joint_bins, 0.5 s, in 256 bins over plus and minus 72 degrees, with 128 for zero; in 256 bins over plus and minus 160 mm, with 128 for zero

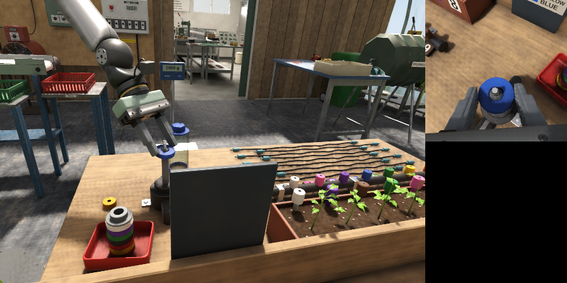R joints -17 52 -45 97 37 11 11, 664 -241 151, 41 -49 -77, -77 -64 0, 44. Torso joints 523. Camera 638 -741 397, 24 87 -42, 97 -24 6

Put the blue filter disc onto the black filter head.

134 136 138 127 130 118 128 91 128
